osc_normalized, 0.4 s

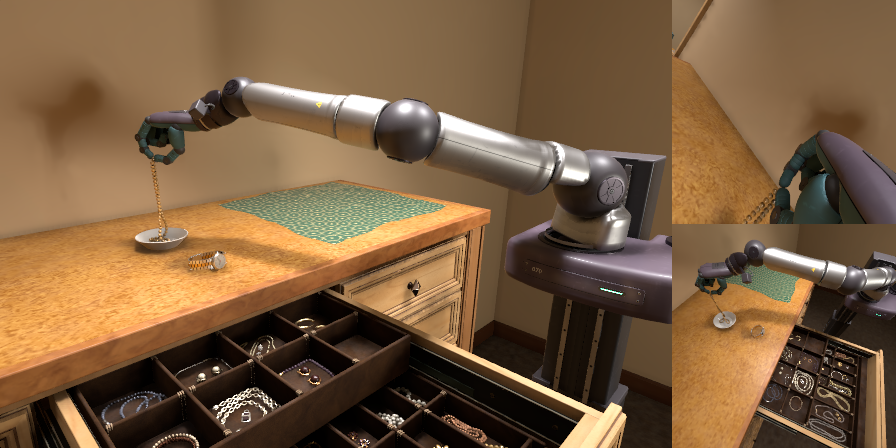R 560 -679 1414, 28 -39 -87, 52 -71 48, 0, tips 17 35 106, 19 51 108, 6 45 62, -11 43 56, -22 42 51. Camera 926 259 1551, -66 -69 -28, -72 69 0

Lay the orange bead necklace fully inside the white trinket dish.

[0.006, -0.007, -0.392, 0.094, 0.070, 0.016, 1.00, 0.000, 0.000, 0.000, 0.000, 0.000, 0.000, 0.000, 0.000, 0.000, 0.000, 0.000, 0.000, 0.000, 0.000, 0.000]
